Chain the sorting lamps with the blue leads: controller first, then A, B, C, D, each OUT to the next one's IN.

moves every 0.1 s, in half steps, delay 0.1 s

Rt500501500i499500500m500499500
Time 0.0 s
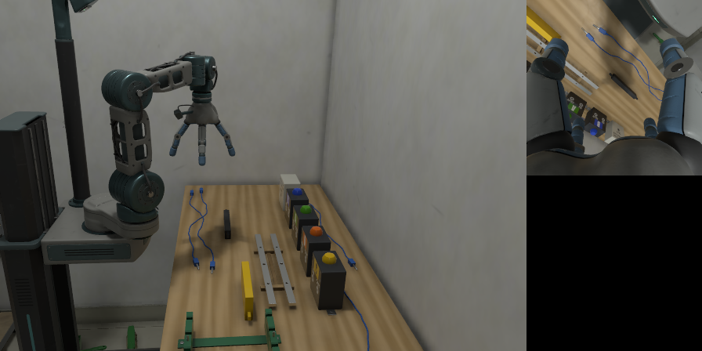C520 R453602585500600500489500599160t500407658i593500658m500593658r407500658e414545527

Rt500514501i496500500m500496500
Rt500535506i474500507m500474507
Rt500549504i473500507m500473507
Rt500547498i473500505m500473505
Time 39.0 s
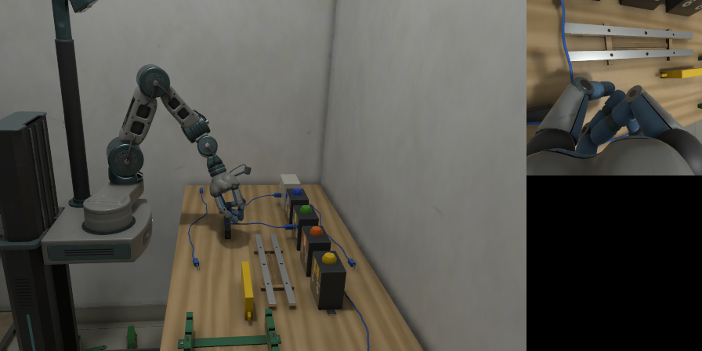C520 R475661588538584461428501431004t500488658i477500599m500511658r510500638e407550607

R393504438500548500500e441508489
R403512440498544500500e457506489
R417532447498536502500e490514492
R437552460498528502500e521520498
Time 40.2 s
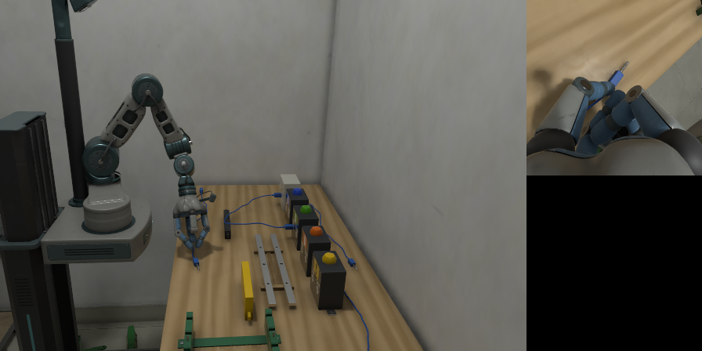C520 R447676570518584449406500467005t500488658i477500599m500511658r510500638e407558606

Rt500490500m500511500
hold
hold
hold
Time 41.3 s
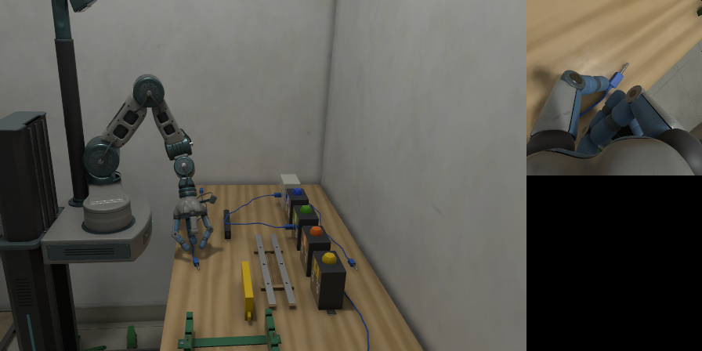C520 R448679568518584449406500467029t500476658i477500599m500524658r510500638e410559605

R506530481
R503530486
R502526490
R501514496
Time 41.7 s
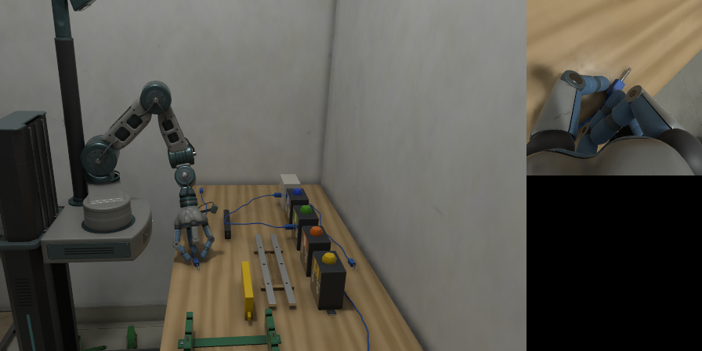C520 R449685565518584449406500466029t500476658i477500599m500524658r510500638e415564604

R500504498
hold
R500500500
Rt500508500m500490500
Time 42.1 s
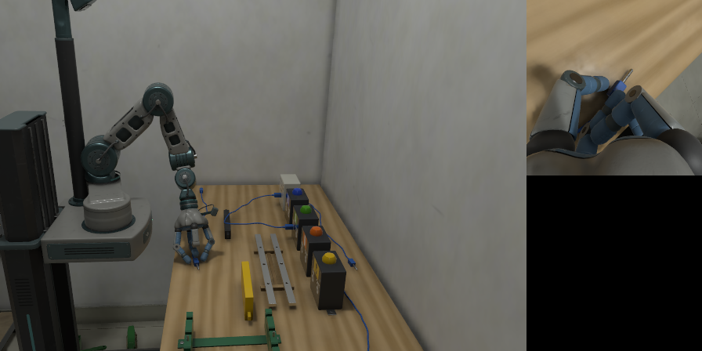C520 R449686565519584449406500466029t500476658i477500599m500524658r510500638e416565604

Rm500485497
Rm500484496
Rm500485494
Rt500504499m500482492
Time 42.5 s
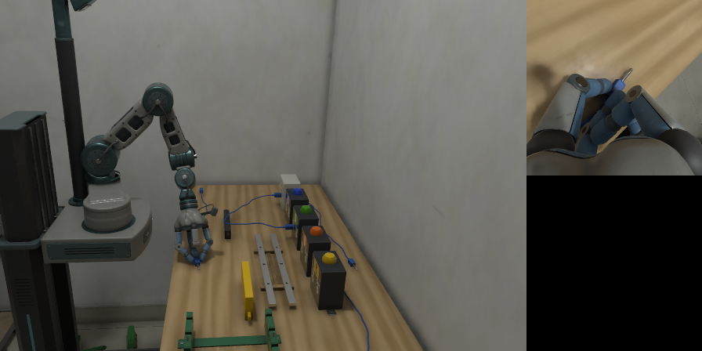C520 R449686565519584449406500466012t500481659i477500599m500512657r510500638e416565604

Rt500507498m500482491
Rt500510496
Rt500514493
Rt500517491
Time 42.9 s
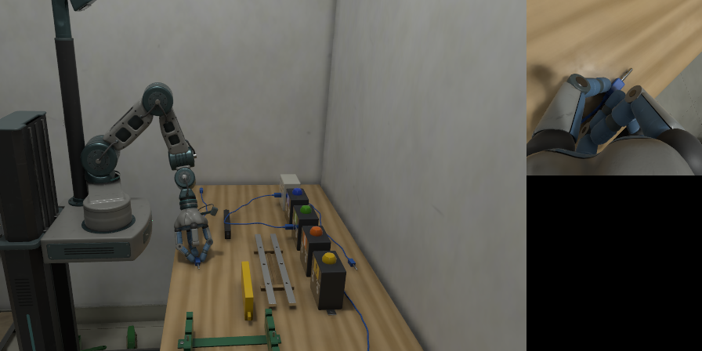C520 R449686565519584449406500466010t500481659i477500599m500510656r510500638e415564604

Rt500520489
hold
hold
hold
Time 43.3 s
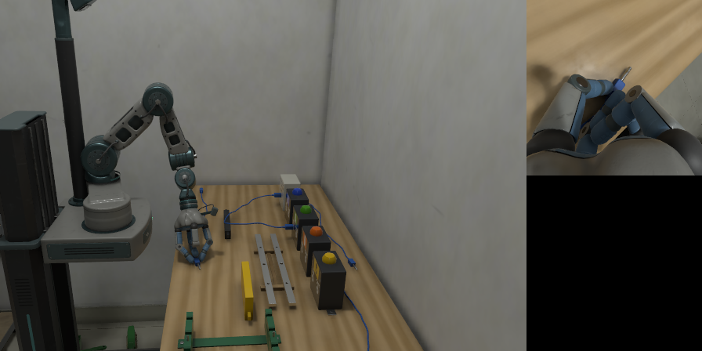C520 R449686565519584449406500466010t500485657i477500599m500514658r510500638e416565604

hold
R499472504
R502440511500498500500
R516416528500490500500
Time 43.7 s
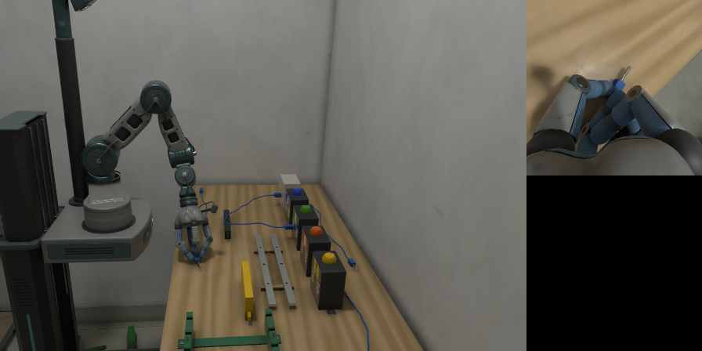C520 R449679566519584449406500465010t500485657i477500599m500514659r510500638e410560604

R535408545500480500500
R555410557500472500500
R566418564500466500500
R573426569500462502500e464488504
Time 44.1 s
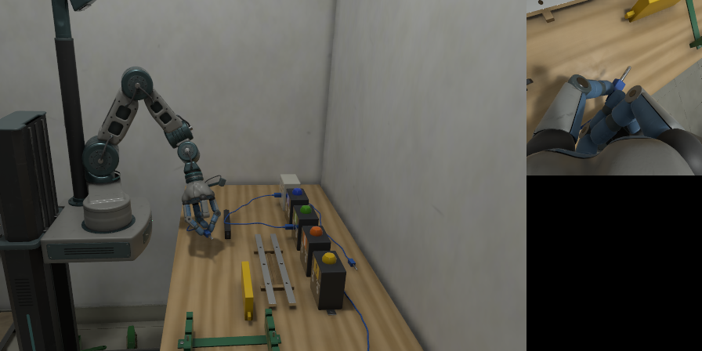C520 R461658580530584455417500445010t500486657i477500599m500515659r510500638e397551604

R576434572500460502500
R582450575500458500500
R587468580500456498500
R588486585500454498500
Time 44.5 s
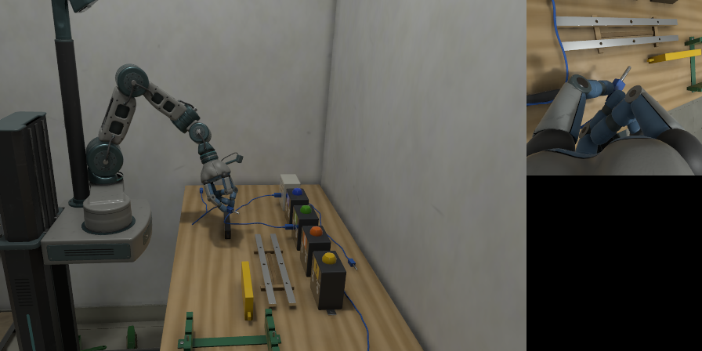C520 R480649597543584466439500421010t500486657i477500599m500515659r510500638e397551606

R585498588500454500500
R569508597502454500500
R550518607502454498500
R538536609502456498500
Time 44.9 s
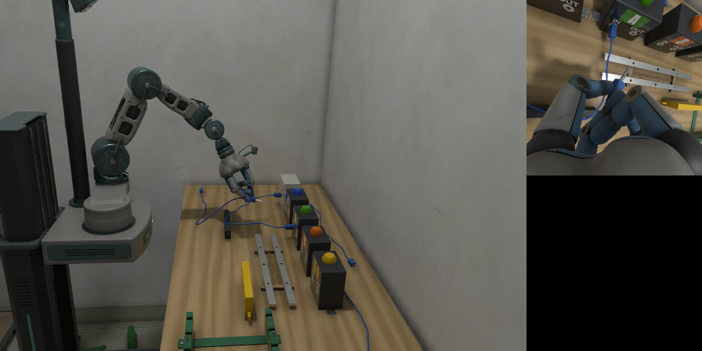C520 R492650617550584481465499406010t500486657i477500599m500515659r510500638e405554611

R535556604502458498500
R535568600502460498500e546542535
R533572593500462500500
R532570579500468500500
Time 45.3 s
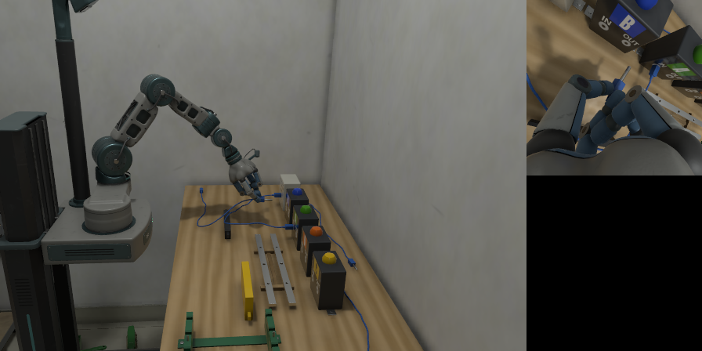C520 R500663639554584496494499400010t500486657i477500599m500515659r510500638e415562619

R538564562502476498500
R541552536504486499500
R538538514
R524522501
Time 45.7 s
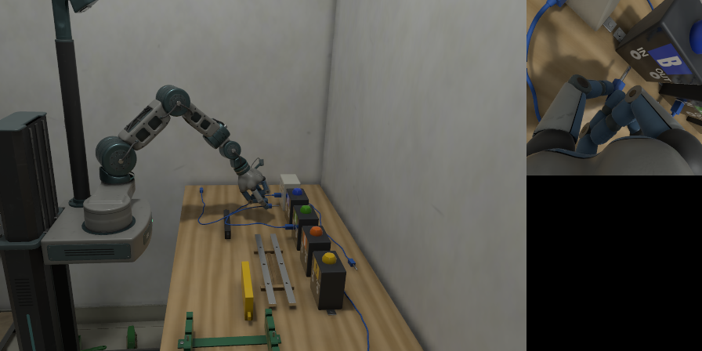C520 R508674648554584503506500400010t500486657i477500599m500515659r510500638e426571624

hold
hold
R498500498500500500500
hold
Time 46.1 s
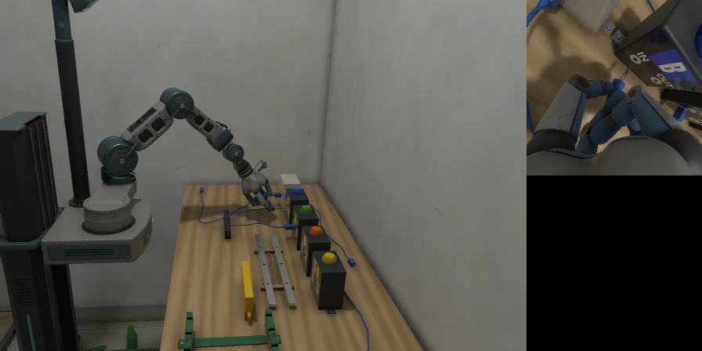C520 R509675648554584503506500400010t500486657i477500599m500515659r510500638e427571624

R502500500
R510498502500504502500
R518498504500508502500
R523500505500508502500
R524500503
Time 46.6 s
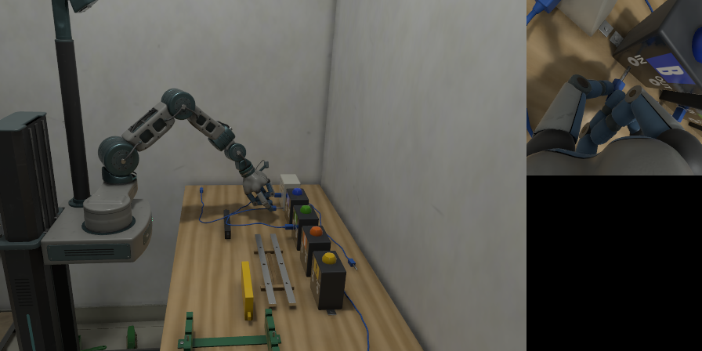C520 R512675649553585501502500400010t500486657i477500599m500515659r510500638e429573625

R520500502500500500500
R518500500
R516500501
R516498501
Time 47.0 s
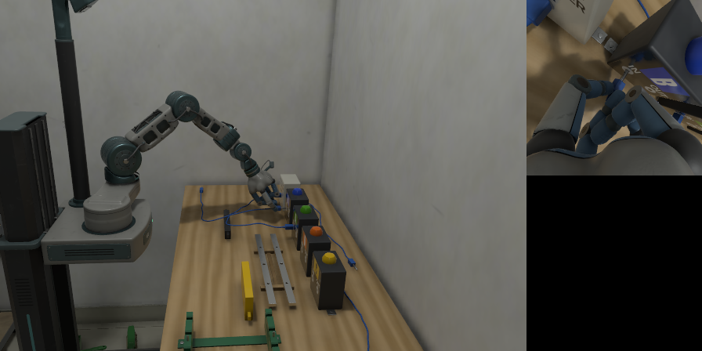C520 R516675649553585501502500400010t500486656i477500599m500515659r510500638e432575626

R518498500
R518500500
hold
R510498500
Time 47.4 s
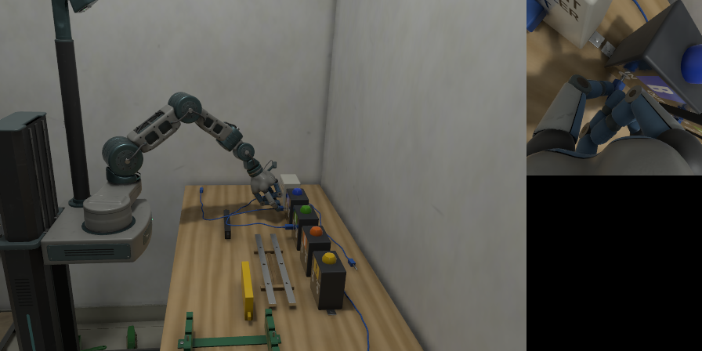C520 R518675650553585501502500400010t500486656i477500599m500515659r510500638e433575626

hold
hold
Rt500486500m500510500
Rt500482498m500511499
Rt500483497
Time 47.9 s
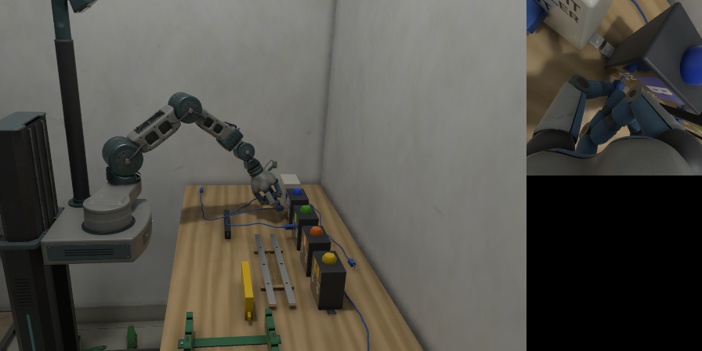C520 R519675650553585501502500400018t500482655i477500599m500518658r510500638e434575626

Rt500493501m500507500
Rt500503503m500501500
Rt500506503m500499499
R500500500
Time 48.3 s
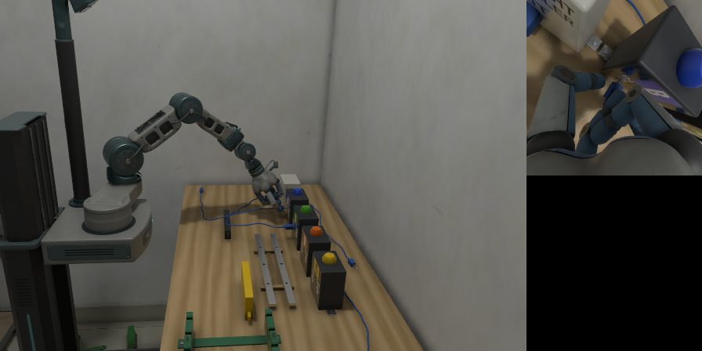C520 R520675649553585501502500400034t500473657i477500599m500526658r510500638e434575625

Rt500503501m500498500
Rm500499500
hold
hold
R488502497500496500500
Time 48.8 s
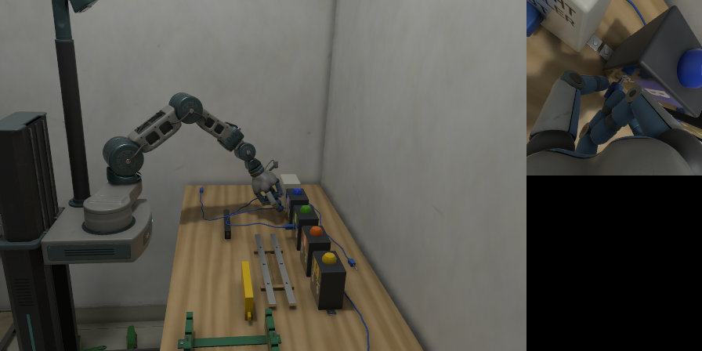C520 R519675650553585501502500400029t500476658i477500599m500524658r510500638e434576626

R476504497500490500500
R472504498500488500500
R474504498500490500500
R484504497500494500500
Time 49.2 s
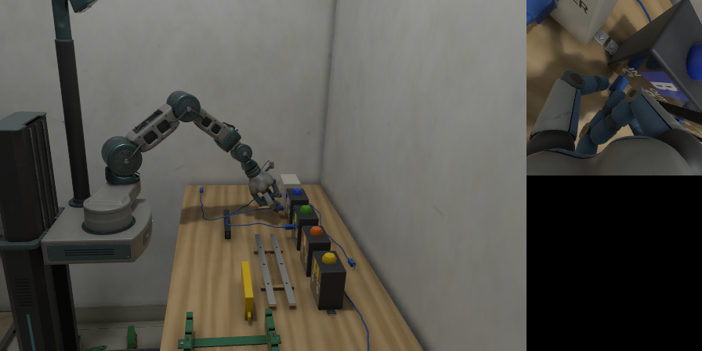C520 R515676649553585504508500400029t500476658i477500599m500524658r510500638e431573624

R494500499
hold
hold
Rt500510500m500490500
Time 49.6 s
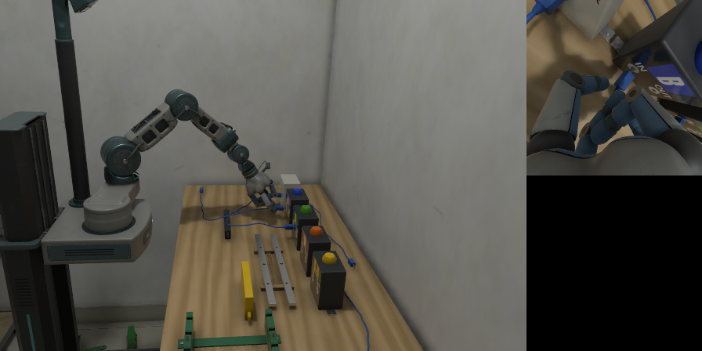C520 R513676649553585505510500401029t500476658i477500599m500524658r510500638e430573624

Rt500512500
Rm500489500
hold
Rt500502500
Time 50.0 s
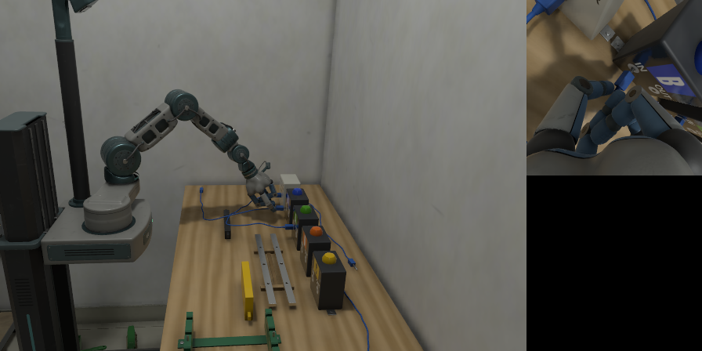C520 R513676649553585505510500400005t500488658i477500599m500512658r510500638e431573624

hold
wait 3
R512500501t500501499
R522500501t500500499
R526500502
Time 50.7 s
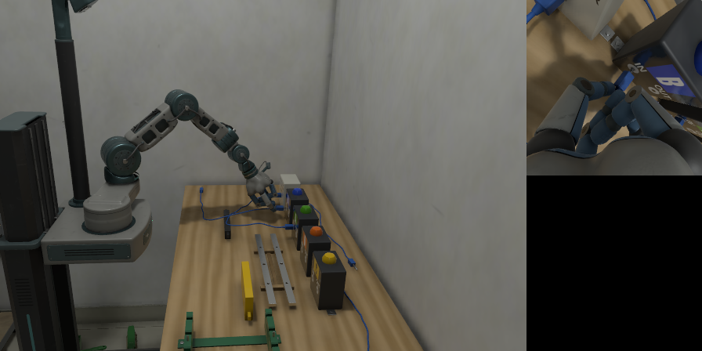C520 R515676649553585505510500401005t500488657i477500599m500512658r510500638e432573624

R528494502m500499499
R533494501t500500501
R526498502t500501501m500497499
R518496502t500501501
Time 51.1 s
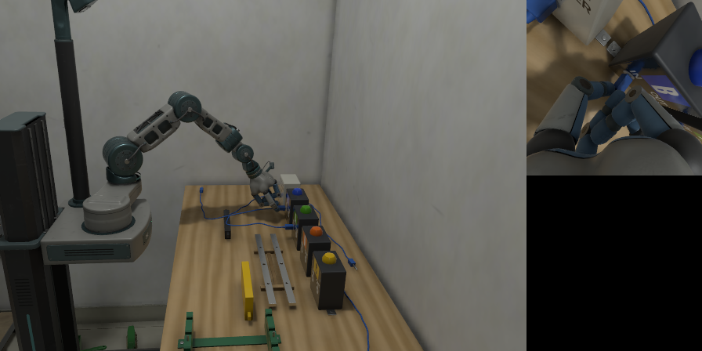C520 R518676650552585505510499401005t500488657i477500599m500512657r510500638e434574624

Rt500501501m500496499
Rm500494498
hold
R514494501
R496482499e480490496
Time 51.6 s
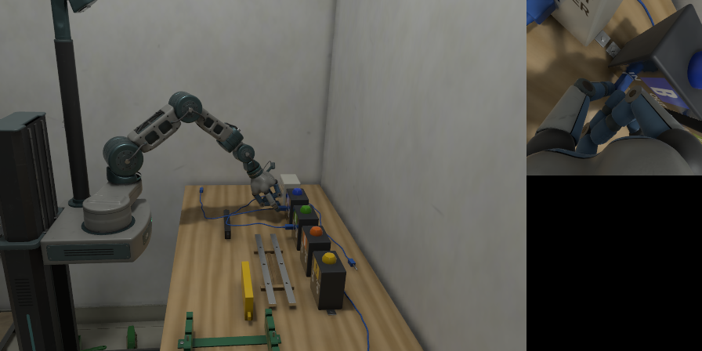C520 R517676650552585505510499401005t500489659i477500599m500513658r510500638e434574624

R474464498503498497500e457474489
R446440511500488498500t500500498m500499499
R428430527500476500500
R417448549500462500500m500503501
